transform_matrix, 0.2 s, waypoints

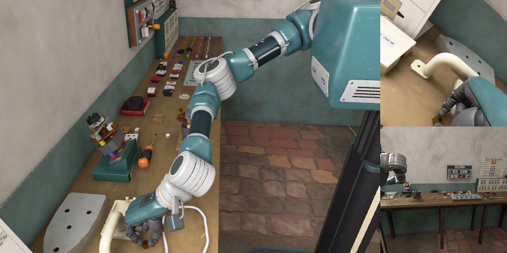R 487 268 816, 0 0 -100, 100 1 0, 2, tips 15 34 123, 16 60 125, 7 44 68, -10 40 61, -21 41 55. Base. Camera 340 684 1375, 9 -86 -51, -99 -11 0
matrix: -0.007 1.000 -0.001 0.487 1.000 0.007 0.004 0.268 0.004 -0.001 -1.000 0.816; gripper: 0.002; thumb: 0.015 0.034 0.123; index: 0.016 0.060 0.125; middle: 0.007 0.044 0.068; ring: -0.010 0.040 0.061; little: -0.021 0.041 0.055
base: 0.000 0.000 0.000

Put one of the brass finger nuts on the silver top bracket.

gripper: 0.000; thumb: 0.016 0.044 0.120; index: 0.018 0.050 0.122; middle: 0.007 0.044 0.065; ring: -0.010 0.040 0.058; little: -0.021 0.040 0.054
